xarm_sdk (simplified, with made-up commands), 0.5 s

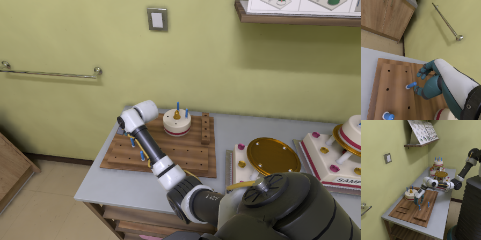R 593 -229 124, 7 1 -100, 98 20 7, 26, tips 15 27 124, 24 67 126, 7 68 125, -10 40 66, -21 39 60. Base. Head -41 44. Camera 54 -57 717, 54 -47 -70, -66 -76 0
arm.set_servo_cartesian([593.4, -228.9, 124.4, 175.8, 0.0, 101.9])
arm.set_gripper_position(228)
arm.move_thumb(15.3, 26.6, 124.2)
arm.move_index(23.9, 67.0, 125.7)
arm.move_middle(6.6, 67.7, 125.0)
arm.move_ring(-10.0, 40.2, 65.8)
arm.move_little(-21.2, 38.8, 59.7)
base.move(0.0, 0.0, 0.0)
head.move(-41.0, 43.9)

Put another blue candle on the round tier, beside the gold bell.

arm.set_servo_cartesian([592.4, -227.3, 92.6, 175.7, -0.1, 101.8])
arm.set_gripper_position(230)
arm.move_thumb(15.4, 26.9, 124.3)
arm.move_middle(6.5, 67.8, 125.0)
arm.move_ring(-10.1, 40.2, 64.9)
arm.move_little(-20.9, 38.7, 59.8)
head.move(-40.9, 43.9)
